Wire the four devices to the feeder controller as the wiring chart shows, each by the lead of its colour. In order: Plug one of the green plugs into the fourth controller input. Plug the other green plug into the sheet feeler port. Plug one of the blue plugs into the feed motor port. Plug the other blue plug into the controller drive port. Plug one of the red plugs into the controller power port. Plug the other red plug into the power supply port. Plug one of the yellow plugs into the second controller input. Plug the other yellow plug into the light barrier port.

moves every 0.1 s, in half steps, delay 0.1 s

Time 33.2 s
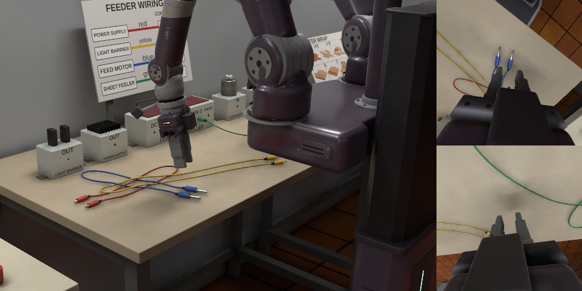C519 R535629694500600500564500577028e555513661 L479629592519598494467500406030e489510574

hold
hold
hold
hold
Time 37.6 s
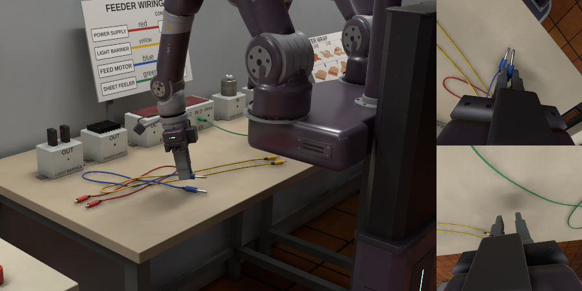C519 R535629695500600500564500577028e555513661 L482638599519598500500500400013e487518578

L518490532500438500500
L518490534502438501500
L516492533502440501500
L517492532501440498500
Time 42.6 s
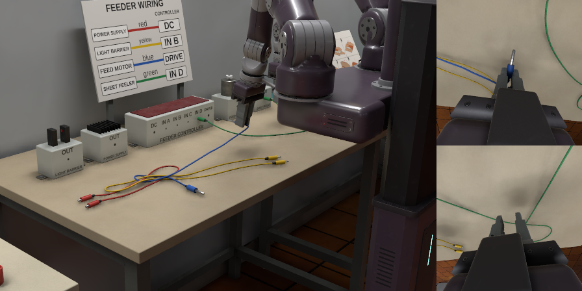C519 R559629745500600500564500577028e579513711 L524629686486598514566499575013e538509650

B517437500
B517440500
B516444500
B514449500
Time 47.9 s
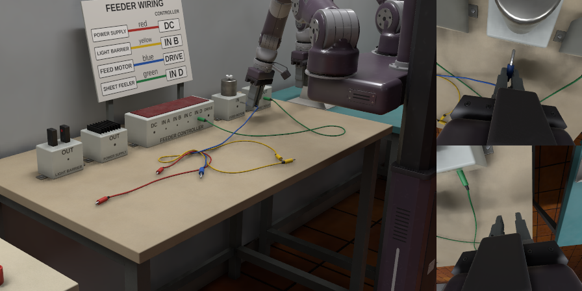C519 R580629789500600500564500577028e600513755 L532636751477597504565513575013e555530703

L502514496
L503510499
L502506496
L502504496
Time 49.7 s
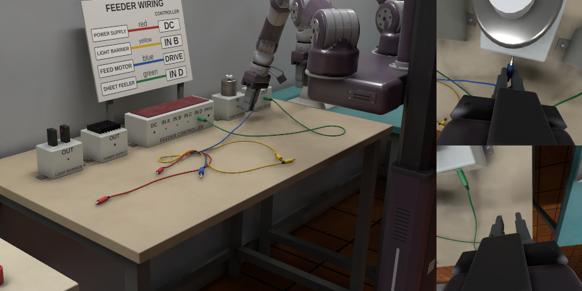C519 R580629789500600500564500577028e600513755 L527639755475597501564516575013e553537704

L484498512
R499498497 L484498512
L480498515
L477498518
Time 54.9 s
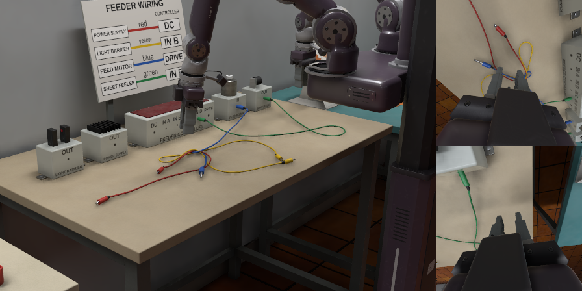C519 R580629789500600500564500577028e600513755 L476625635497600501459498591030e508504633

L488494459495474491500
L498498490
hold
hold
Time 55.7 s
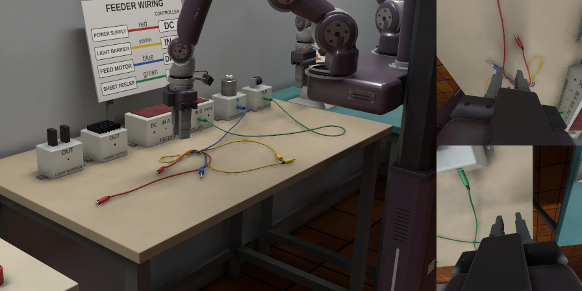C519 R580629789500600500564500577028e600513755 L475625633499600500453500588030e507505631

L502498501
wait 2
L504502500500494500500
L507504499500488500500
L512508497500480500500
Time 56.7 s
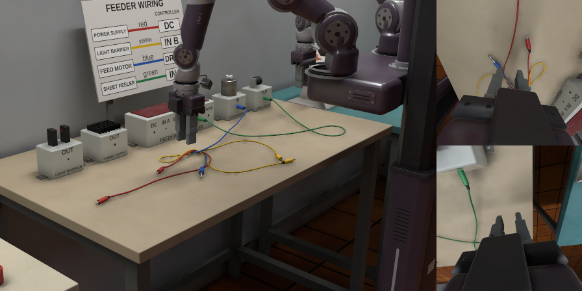C519 R580629789500600500564500577028e600513755 L480630632500600500426500568030e505507630

L531526490500442500500
L530526492500444500500
L528524491500448500500
L523520493500456500500
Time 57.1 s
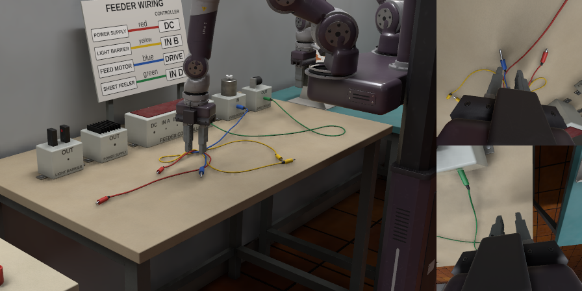C519 R580629789500600500564500577028e600513755 L487636629500600500404500527030e503511629

L520516494500464500500
L515508496499478502500
L508504497499488502500
L504502500500494500500
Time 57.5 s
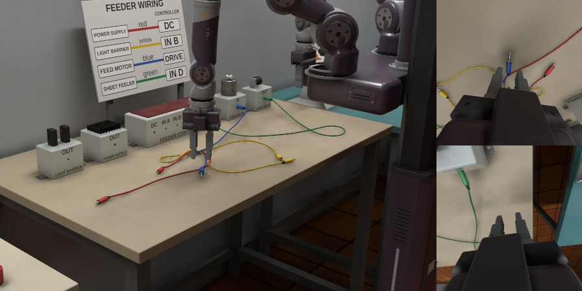C519 R580629789500600500564500577028e600513755 L489639629500600500401500511030e502513628

hold
hold
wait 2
L503504499500496500496
L504514500500494500500
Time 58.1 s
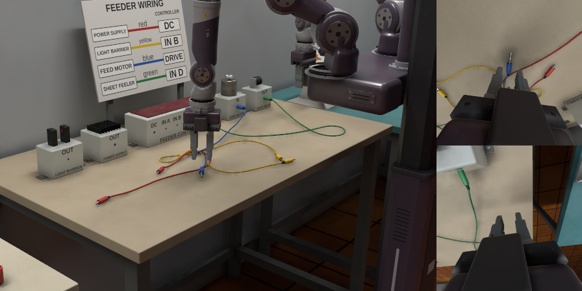C519 R580629789500600500564500577028e600513755 L489639629500600500400500510026e502514628

L504528500500492500500
L504538500500490500500
L504536500
L502528501
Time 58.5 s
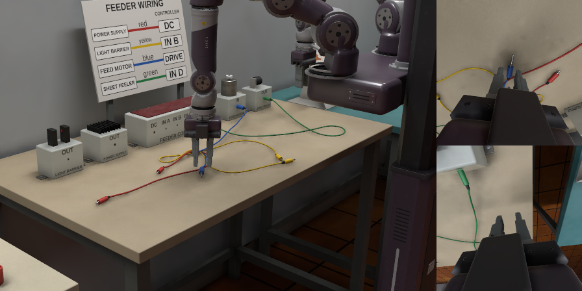C519 R580629789500600500564500577028e600513755 L490646629500600500400500504026e498521628

L502518505
L504510511
L503504512501498503500
L502504510
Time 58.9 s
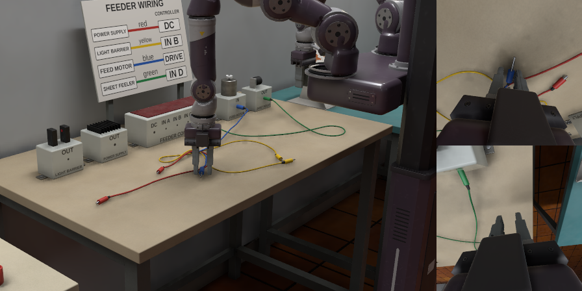C519 R580629789500600500564500577028e600513755 L490650631500600500400500504026e497523630

L502504505500500500500
L501502503
hold
hold
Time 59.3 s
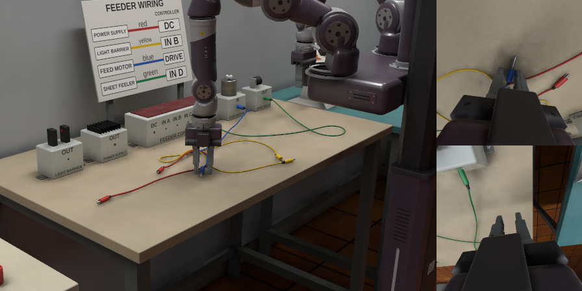C519 R580629789500600500564500577028e600513755 L490650631500600500400500504026e497524631

hold
L502498501
L501494503
L500494504500506500500
L502496505500512500500
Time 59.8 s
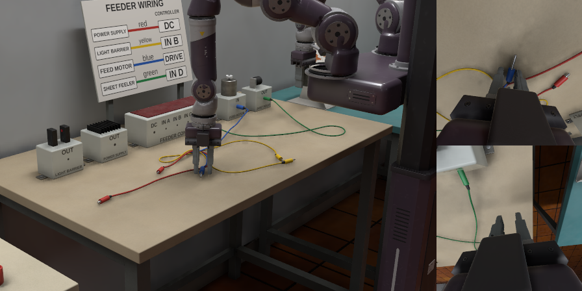C519 R580629789500600500564500577028e600513755 L490650632500600500400500504026e497523631

L503502503
L502506501
L501504498
hold
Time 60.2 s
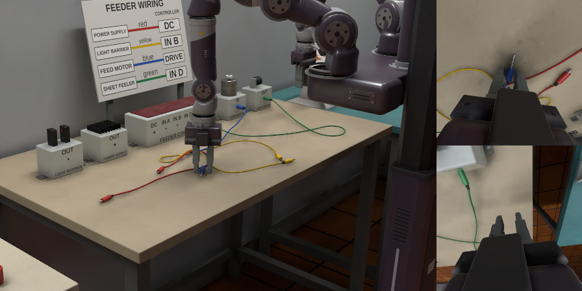C519 R580629789500600500564500577028e600513755 L490650633500600500400500509026e497524632

hold
hold
hold
L501500498
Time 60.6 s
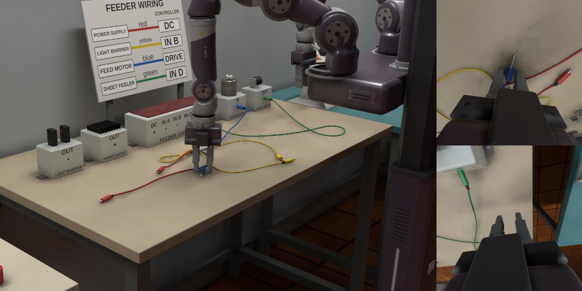C519 R580629789500600500564500577028e600513755 L490650633500600500400500509026e497524632

L501498498500500500475
hold
hold
hold
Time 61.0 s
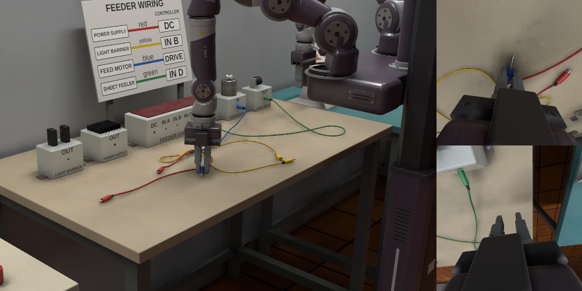C519 R580629789500600500564500577028e600513755 L490650633500600500400500509013e497524632

L503496499
L503488499
L502476501
L499460506500502500500
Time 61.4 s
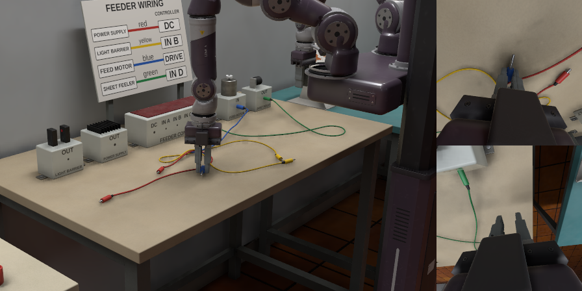C519 R580629789500600500564500577028e600513755 L490648633500600500400500509013e498521632

L496448518500508500500
L489454539500524500500
L483466562501540498500
L477474580501552498500
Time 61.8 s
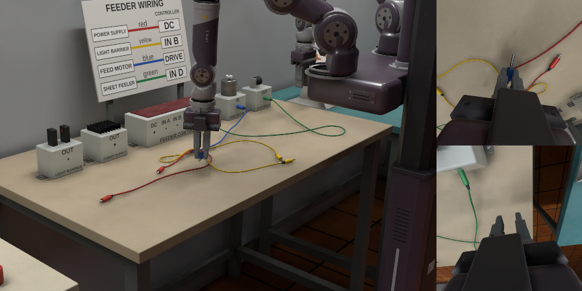C519 R580629789500600500564500577028e600513755 L487638641500600500404500527013e503513638

L477476591500560500500
L489480598502562501500
L503484600502562501500
L522488598502562501500
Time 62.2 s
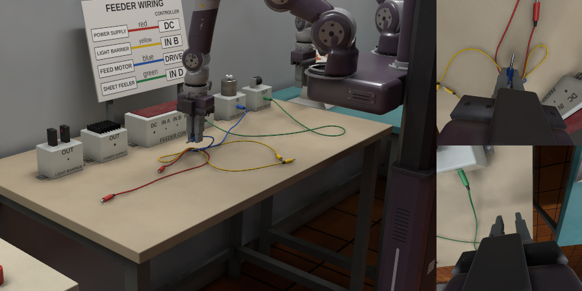C519 R580629789500600500564500577028e600513755 L485634659500600499422500562013e508511653

L539492594503564499500
L550496588503564499500
L559500583501562498500
L564502583501562498500
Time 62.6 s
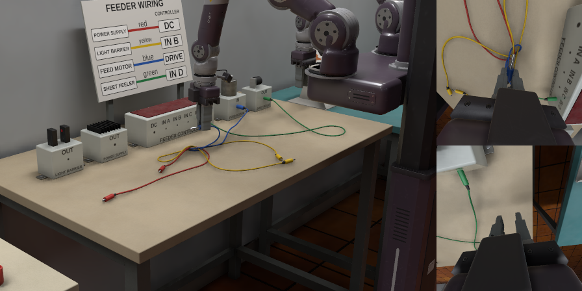C519 R580629789500600500564500577028e600513755 L495633682499600499465500594013e516511667

L564502583503564499500
L563502581503564499500
L563502581501562498500
L555506582501562498500
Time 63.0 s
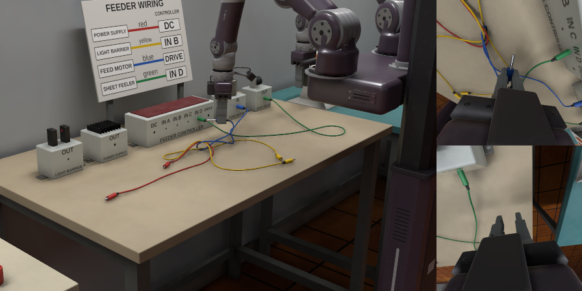C519 R580629789500600500564500577028e600513755 L507633698499600500507501600013e527512680

L540512582503562499500
L508520565503558499500
L479526547501552498500
L467524535503540499500
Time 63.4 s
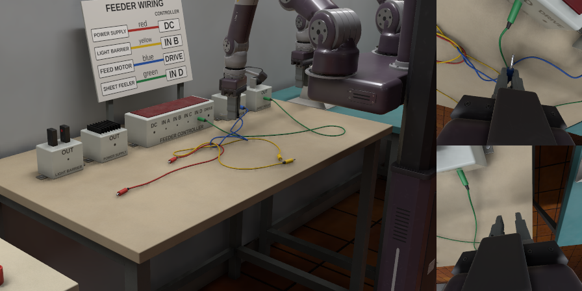C519 R580629789500600500564500577028e600513755 L512637715500600499554501584013e530519688

L469518526502528501500
L477510516502516501500
L484504511
L491502505
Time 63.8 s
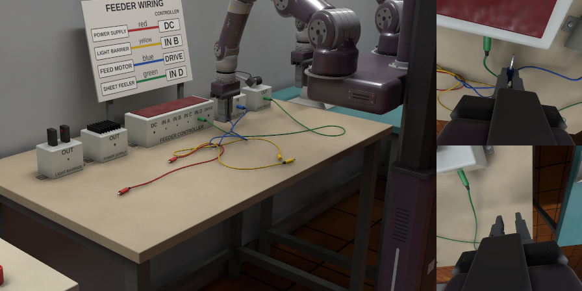C519 R580629789500600500564500577028e600513755 L507640720500600500565500576013e528525689

L497500503
hold
hold
hold
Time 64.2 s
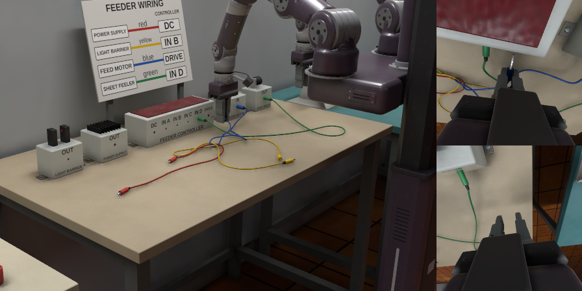C519 R580629789500600500564500577028e600513755 L506641721500600500565500576013e528525689

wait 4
L500498496
hold
hold
hold
L494498504500502500500
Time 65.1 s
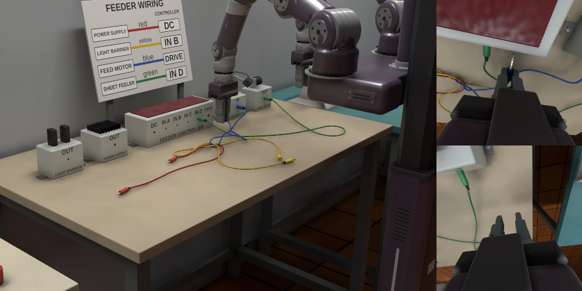C519 R580629789500600500564500577028e600513755 L505641721500600500565500576013e528525689

L488496512
L489496510
L492498507
L490498507
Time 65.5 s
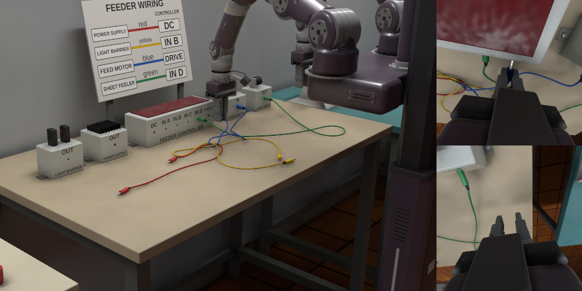C519 R580629789500600500564500577028e600513755 L503640723500600500566500575013e527527689

L488498508
L487500510
L484498511
L485498509
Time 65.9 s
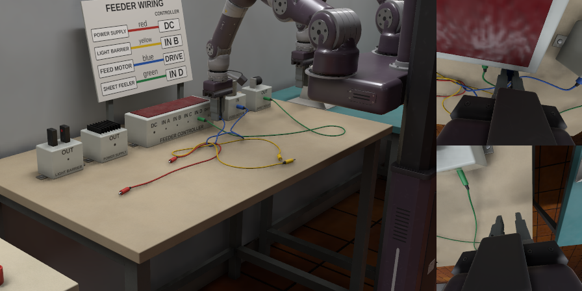C519 R580629789500600500564500577028e600513755 L501640725500600500566500575013e526529690

L484498512
L482498512
L481498513
L477500516
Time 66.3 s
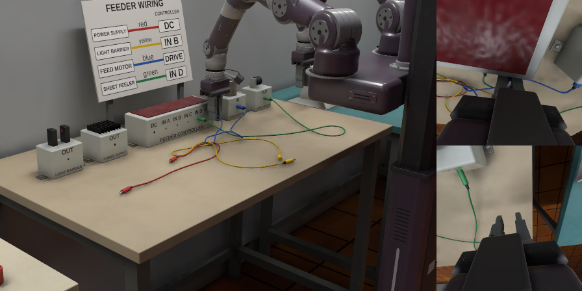C519 R580629789500600500564500577028e600513755 L499640727501600499566500575013e525532690

L475500517
L482498512
L488498508
L495498502
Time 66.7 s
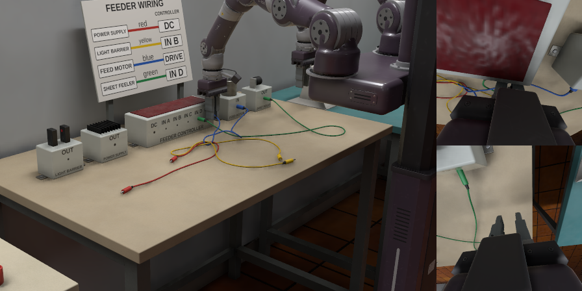C519 R580629789500600500564500577028e600513755 L497640728501600499566500575013e525534690

L499498497
L502498495
L505498494
hold
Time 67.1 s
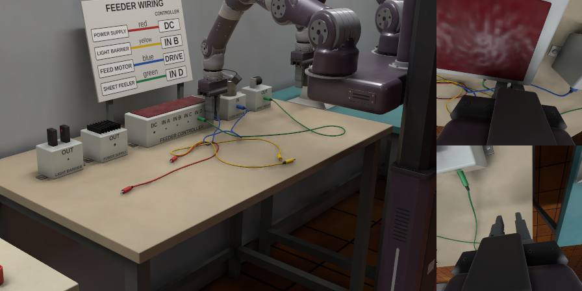C519 R580629789500600500564500577028e600513755 L497640728500600500566500575013e525532690

hold
L503496493500500500515
hold
hold
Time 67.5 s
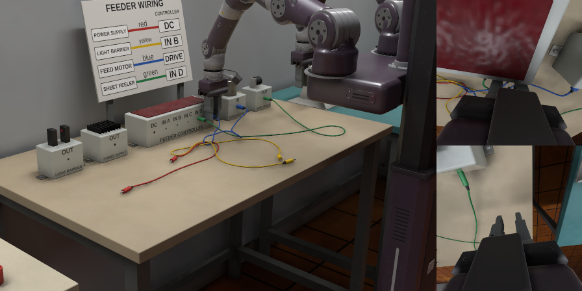C519 R580629789500600500564500577028e600513755 L498640728500600500566500575028e525531690

hold
L501494498
L501484498
L511470490
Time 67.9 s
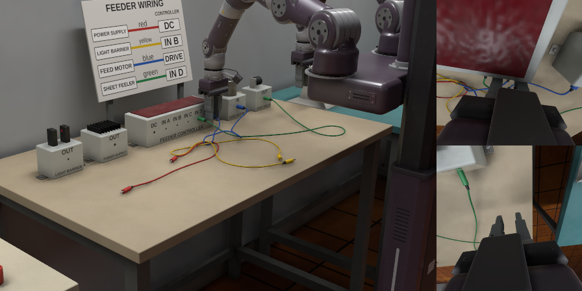C519 R580629789500600500564500577028e600513755 L498638728500600500566500575028e526530689

L526458477
L526460452500492500500
L512474429500474500500
L491486413500456500500
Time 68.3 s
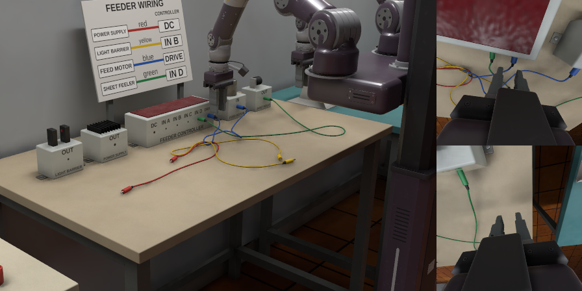C519 R580629789500600500564500577028e600513755 L502631716499600501555500583028e527518685

L468494409498444499500
L454498407498436499500
L449500407498434499500
L450500410500434500500
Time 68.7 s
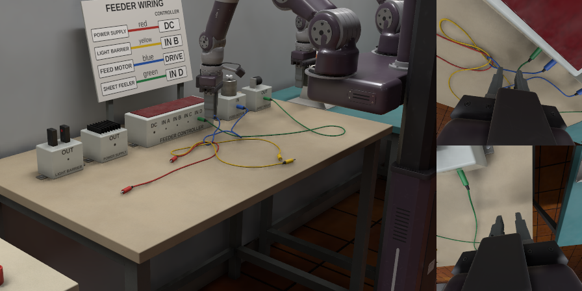C519 R580629789500600500564500577028e600513755 L491631696500600500510500599028e519514674

L450500410500434500500
L450500410498434499500
L451500408498434499500
L451502408499434502500
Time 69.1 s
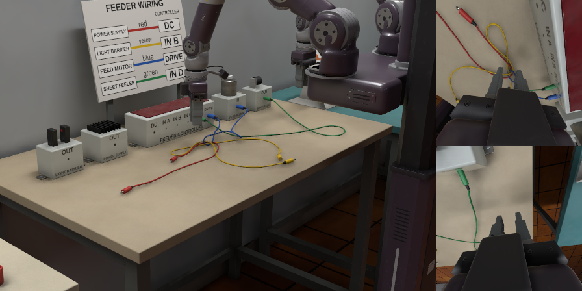C519 R580629789500600500564500577028e600513755 L481631679500600501467499594028e511513662

L453508409499434502500
L458516413497438501500
L466522419498442499500
L475524429500450500500
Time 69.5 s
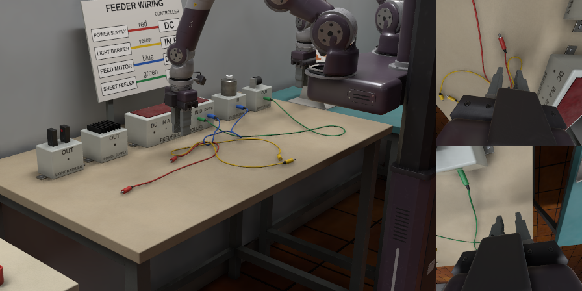C519 R580629789500600500564500577028e600513755 L471635659501600501424500565028e504516649

L481522443499460502500
L485516460497470501500
L492510474497482501500
L497504488499490502500
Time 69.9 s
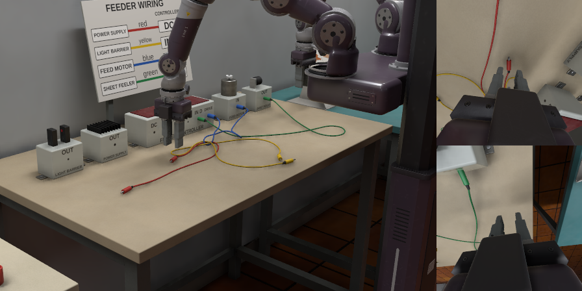C519 R580629789500600500564500577028e600513755 L468639651500600500413500550028e500520644

L500500496
hold
L501498498
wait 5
L504498502
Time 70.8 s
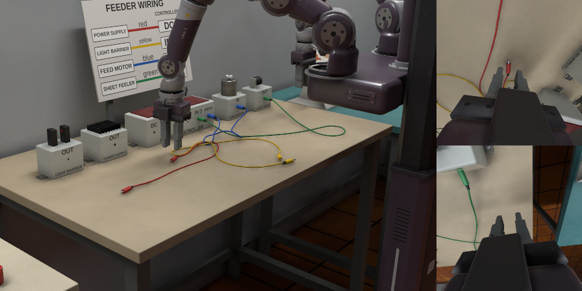C519 R580629789500600500564500577028e600513755 L468639651500600500412500548028e500520643

hold
L503498499
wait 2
L504504502500496500500
L505512504500490500500
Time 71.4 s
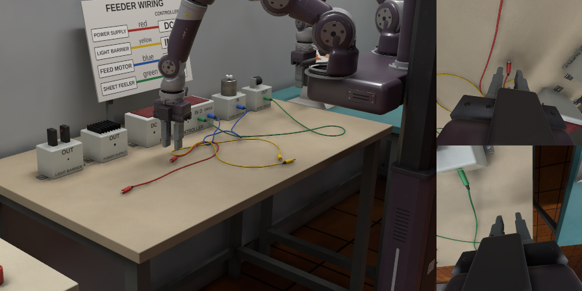C519 R580629789500600500564500577028e600513755 L468639651500600500412500547028e500520644

L509526510500484500500
L511536514500482500500
L507538508500488500500
L504534502
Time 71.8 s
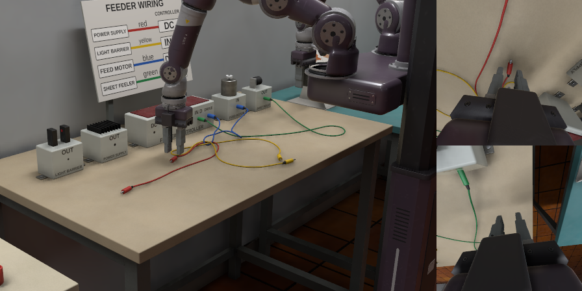C519 R580629789500600500564500577028e600513755 L470646654500600500407500538028e498526646

L503524499
L501514498
L503506499
hold
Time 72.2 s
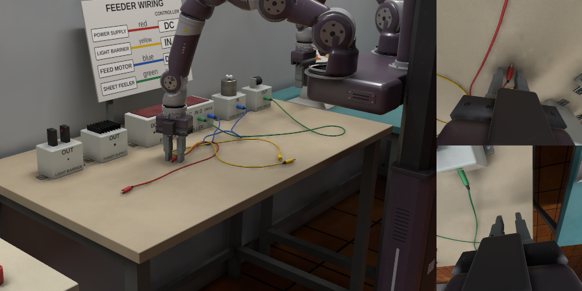C519 R580629789500600500564500577028e600513755 L470650654500600500407500537028e498529646

L503506499
hold
hold
L503502499
L503498499500498500472
